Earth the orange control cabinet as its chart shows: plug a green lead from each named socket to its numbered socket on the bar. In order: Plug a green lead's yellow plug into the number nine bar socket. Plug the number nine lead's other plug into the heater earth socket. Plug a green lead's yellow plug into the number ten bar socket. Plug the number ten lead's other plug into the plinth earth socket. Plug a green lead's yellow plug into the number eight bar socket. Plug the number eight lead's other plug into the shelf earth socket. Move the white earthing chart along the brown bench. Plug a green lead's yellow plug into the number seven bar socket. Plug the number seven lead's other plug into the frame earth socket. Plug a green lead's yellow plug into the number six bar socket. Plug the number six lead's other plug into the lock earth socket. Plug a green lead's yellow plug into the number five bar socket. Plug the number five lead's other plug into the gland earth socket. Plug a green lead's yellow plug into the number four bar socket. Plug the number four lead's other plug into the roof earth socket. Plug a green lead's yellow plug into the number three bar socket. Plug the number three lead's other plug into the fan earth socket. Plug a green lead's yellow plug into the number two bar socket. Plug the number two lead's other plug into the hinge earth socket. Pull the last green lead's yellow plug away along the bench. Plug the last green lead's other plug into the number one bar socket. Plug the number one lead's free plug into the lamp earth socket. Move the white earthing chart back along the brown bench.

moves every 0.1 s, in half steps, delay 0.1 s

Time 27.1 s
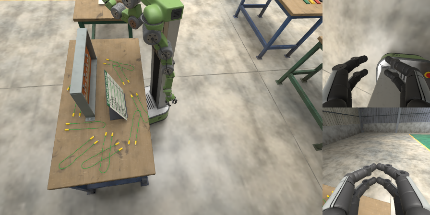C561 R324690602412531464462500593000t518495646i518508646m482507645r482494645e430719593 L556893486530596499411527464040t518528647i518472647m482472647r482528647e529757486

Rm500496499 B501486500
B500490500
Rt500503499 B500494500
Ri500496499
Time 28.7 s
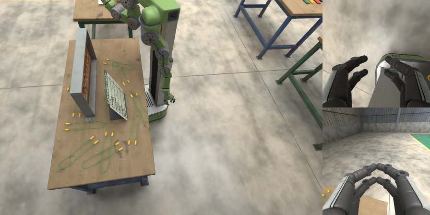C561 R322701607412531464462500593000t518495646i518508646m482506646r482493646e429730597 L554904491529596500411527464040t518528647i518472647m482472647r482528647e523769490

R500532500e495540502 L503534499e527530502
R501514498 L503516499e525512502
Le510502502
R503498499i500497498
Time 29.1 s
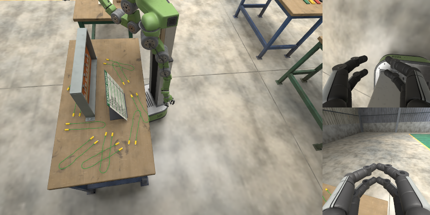C561 R321706607412531464462500593000t518495646i518508646m482506646r482493646e428735598 L554910491530596500411527464040t518528647i518472647m482472647r482528647e527773490

hold
Rt500502499m500497499 L500500500
R499504497
R497522486503490497500e490510504 L500500500
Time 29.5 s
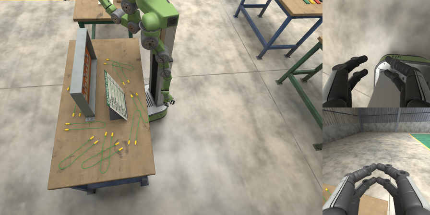C561 R322706607412531464462500593000t518495646i518508646m482507646r482493646e428735597 L554910491529596500411527464040t518528647i518472647m482472647r482528647e527773490

R492548471507478494500e477520508
R484576453512462492500e470520510 Le496500500
R480600438514450491500
R482608426513440494500
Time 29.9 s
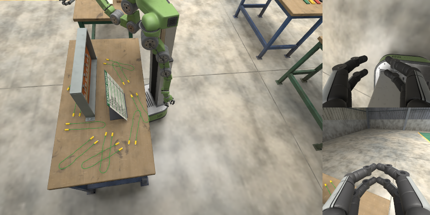C561 R320719599422538450444496583000t518495646i518508646m482507646r482494646e422739599 L554910491529596500411527464040t518528647i518472647m482472647r482528647e527773490

R488608422512436498500
R497602421507434503500
R503600423502432505500
R505606435498436506500
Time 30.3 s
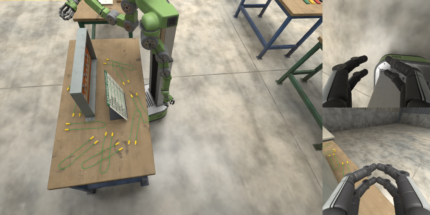C561 R318742582453542423413491548000t518495646i518508646m482507646r482494646e412740600 L554910491530596500411527464040t518528647i518472647m482472647r482528647e527773490

R505616450495444502500
R510626470499456497500
R516628487505466493500
R527624476508472490500t500503499
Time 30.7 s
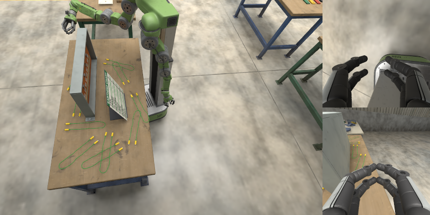C561 R320768572485540410401492512000t518495646i518508646m482507646r482494646e400739601 L554910491530596500411527464040t518528647i518472647m482472647r482528647e527773490

R538614455508474490500
R543598425508478490500
R541578402507482492500
R539560386506488496500t500502499e523548442
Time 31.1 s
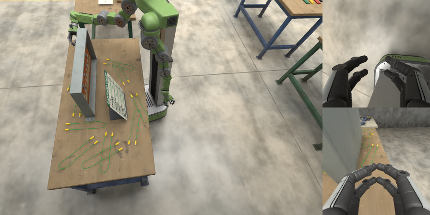C561 R328791561505545411400499493000t518495646i518508646m482507646r482494646e397744595 L554910491530596499411527464040t518528647i518472647m482472647r482528647e527773490

R538546379505492498500
R537532381503494499500
R536520389
R529512412
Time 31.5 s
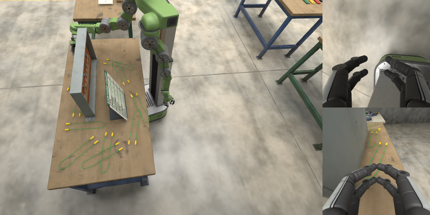C561 R336800535512547413401501487000t518495646i518508646m482507646r482494646e404753583 L554910491529596500411527464040t518528647i518472647m482472647r482528647e527773490

R523506438499500502500
R513500468
R506498491
hold
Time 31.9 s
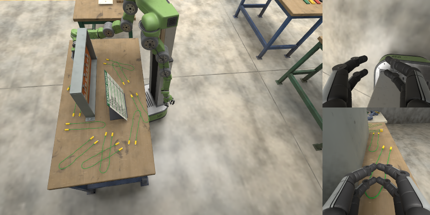C561 R340801524512547413401500487000t518495646i518508646m482507646r482494646e408755579 L554910491529596500411527464040t518528647i518472647m482472647r482528647e527773490

hold
hold
Ri500496499
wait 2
R505512498
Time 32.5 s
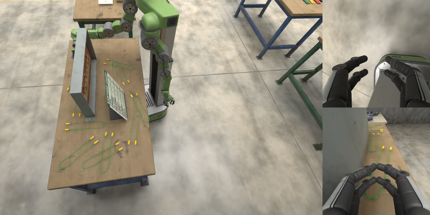C561 R340801524512547412401500487000t518495646i518508646m482507646r482494646e408755579 L554910491529596500411527464040t518528647i518472647m482472647r482528647e527773490

R510526497
R512536496
R511536494
R509536495
